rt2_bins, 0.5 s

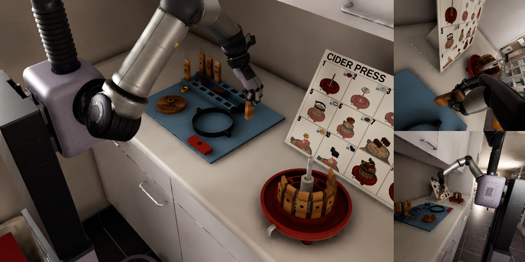R 501 -158 147, 6 20 -98, -4 -98 -20, 10, tips 13 28 104, 20 50 106, 5 50 106, -9 35 47. Base. Camera -233 -891 868, 46 63 -63, 78 -63 -7

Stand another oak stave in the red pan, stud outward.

0 119 69 130 125 127 54 255 128 128 128 128 128 128 128 128 128 128 128 128 128 128 128
